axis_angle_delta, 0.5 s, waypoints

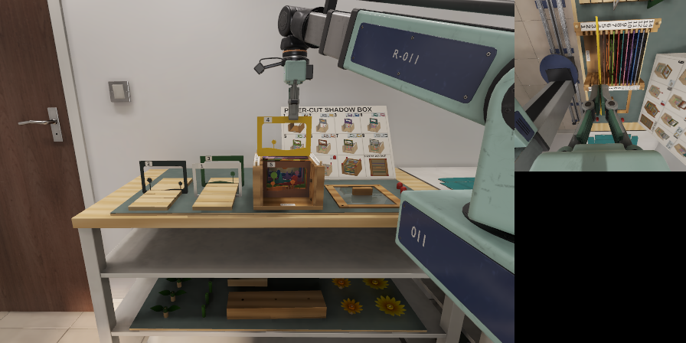R 263 -502 1065, 1 0 -100, -3 -100 0, 1. Base. Camera 371 268 1108, -1 -97 -25, -100 1 -1

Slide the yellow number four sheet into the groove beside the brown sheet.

position: -0.9 0.1 -6.6; rotation: -0.56 0.83 0.05 0.3; gripper: 0.0
base: 0.0 0.0 0.0
